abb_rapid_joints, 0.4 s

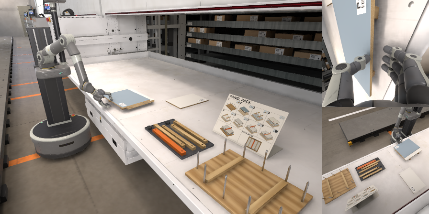R joints -28 60 -2 103 80 51 10, 484 424 608, -10 71 -70, 9 -69 -72, 33, tips 0 -26 174, 30 30 178, 0 30 178, -30 31 178. Torso joints 624. Base. Camera 2325 -122 1342, -79 47 -39, 52 85 -1
MoveAbsJ [-28.1,60.4,-1.5,103.3,79.9,51.1,9.7], vmax, fine, tool0;
g_MoveTo 33.4;
Set_thumb [0.0,-26.2,174.2];
Set_index [30.3,29.8,178.5];
Set_middle [0.0,30.5,178.4];
Set_ring [-30.3,30.5,178.5];
Set_torso [624.1];
Set_base [0.0,0.0,0.0];

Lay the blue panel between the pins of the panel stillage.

MoveAbsJ [-28.6,59.6,-1.9,103.6,79.4,50.5,11.0], vmax, fine, tool0;
g_MoveTo 26.4;
Set_thumb [0.0,-20.0,172.0];
Set_index [30.3,30.1,178.4];
Set_middle [0.0,30.8,178.5];
Set_ring [-30.3,30.8,178.4];
